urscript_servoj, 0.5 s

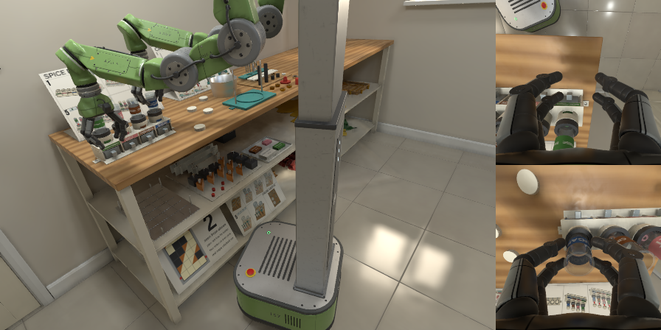R joints -24 12 50 48 126 140 80, 539 10 995, 0 1 -100, 34 94 1, 37, tips 18 -26 146, 18 27 146, -18 26 146, -18 -26 146. L joints 11 -12 70 47 49 -132 -72, 505 283 961, 0 0 -100, 34 94 0, 48, tips 18 32 146, 18 -32 146, -18 -32 146, -18 32 147. Torso joints 806. Base. Camera -243 852 1333, 36 -77 -53, -92 -37 -9
servoj([-0.4225, 0.2131, 0.8658, 0.8301, 2.2025, 2.4495, 1.3958]) # right
rq_move(181) # right
set_thumb([0.018, -0.026, 0.146]) # right
set_index([0.018, 0.027, 0.146]) # right
set_middle([-0.018, 0.026, 0.146]) # right
set_ring([-0.018, -0.026, 0.146]) # right
servoj([0.1997, -0.2124, 1.2231, 0.8231, 0.8537, -2.3122, -1.2628]) # left
rq_move(157) # left
set_thumb([0.018, 0.032, 0.146]) # left
set_index([0.018, -0.032, 0.146]) # left
set_middle([-0.018, -0.032, 0.146]) # left
set_ring([-0.018, 0.032, 0.147]) # left
set_torso([0.806])
set_base([0.000, 0.000, 0.0000])

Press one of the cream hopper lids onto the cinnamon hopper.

servoj([-0.4124, 0.2012, 1.0517, 0.7369, 2.0652, 2.6237, 1.2447]) # right
rq_move(182) # right
set_thumb([0.018, -0.027, 0.146]) # right
set_index([0.018, 0.026, 0.146]) # right
set_ring([-0.018, -0.026, 0.147]) # right
servoj([0.1168, -0.3160, 1.2859, 0.8666, 0.8555, -2.3158, -1.1776]) # left
rq_move(156) # left
set_thumb([0.018, 0.033, 0.146]) # left
set_base([0.000, 0.000, 0.0002])
